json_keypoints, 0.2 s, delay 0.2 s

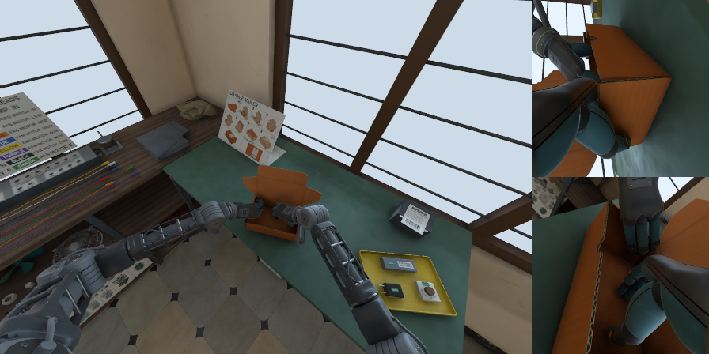R 579 124 18, 20 -1 -98, 15 99 2, 51, tips 13 16 124, 20 82 125, 4 83 125, -13 83 121. L 574 267 43, 76 19 -62, -24 97 0, 13, tips 16 -35 123, 22 -64 125, 5 -62 124, -12 -61 122. Base. Camera 230 35 726, 58 29 -76, 45 -89 0
{"right": {"points": [554.7, 125.2, 135.7, 573.4, 89.3, 17.2, 584.0, 159.6, 19.0], "thumb": [13.4, 16.3, 123.9], "index": [20.1, 82.4, 125.1], "middle": [4.0, 82.5, 124.9], "ring": [-13.0, 83.4, 121.3]}, "left": {"points": [481.9, 244.5, 116.8, 569.7, 283.6, 43.0, 577.8, 251.4, 43.0], "thumb": [15.9, -34.6, 123.2], "index": [21.7, -63.8, 124.9], "middle": [4.8, -61.8, 124.1], "ring": [-12.2, -60.6, 121.5]}, "base": [0.0, 0.0, 0.000]}

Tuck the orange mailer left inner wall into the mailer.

{"right": {"points": [552.9, 120.8, 122.2, 570.1, 81.1, 4.0, 581.5, 156.0, 4.8], "thumb": [14.6, 11.7, 124.5], "index": [21.0, 82.7, 125.8], "middle": [4.0, 82.7, 124.9], "ring": [-13.0, 83.6, 121.3]}, "left": {"points": [480.4, 243.3, 122.4, 569.7, 276.3, 48.7, 574.7, 256.6, 48.7], "thumb": [16.0, -63.6, 109.6], "index": [20.3, -44.7, 117.8], "middle": [4.8, -54.3, 121.1], "ring": [-12.2, -59.0, 121.5]}, "base": [0.2, 0.0, 0.000]}
